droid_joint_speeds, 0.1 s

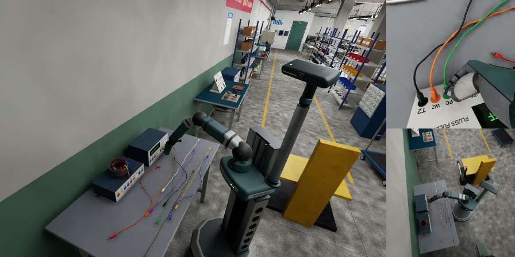R joints 60 69 77 4 -142, 379 -614 52, 9 -89 -45, 30 46 -84, 0, tips 17 39 123, 16 58 126, 7 45 64. Torso joints 747. Base. Camera 698 741 1108, -33 -79 -51, -94 34 8

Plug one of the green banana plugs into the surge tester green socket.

[0.00, 0.07, -0.16, 0.10, 0.00, 1.00, 0.000, 0.000, 0.000, 0.000, 0.000, 0.000, 0.000, 0.000, 0.000, 0.000, 0.000, 0.000, 0.00]
